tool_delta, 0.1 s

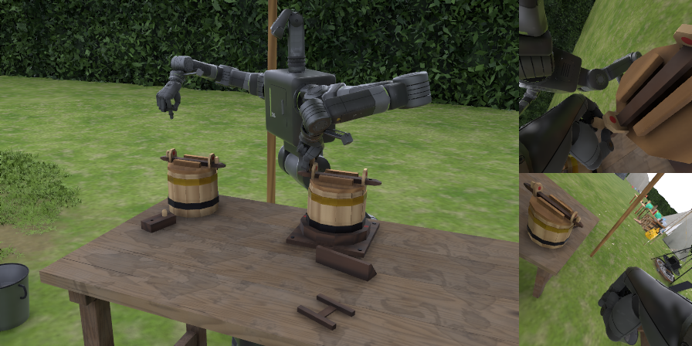R -356 386 1955, -1 100 0, -48 0 -88, 0, tips 22 44 80, 18 48 125, 6 44 75, -10 40 66, -22 39 60. L 140 442 1407, -32 94 14, -39 0 -92, 0, tips 18 -38 105, 19 -51 107, 6 -44 67, -10 -42 59, -22 -41 54. Base. Camera 638, 0 31 95, 100 0 0

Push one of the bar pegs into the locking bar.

R500500500500500500500t500500500i500500500m500500500r500500501l500500500 L500499495t500498500i500501500m500500500r500500500l500500500 B500500500
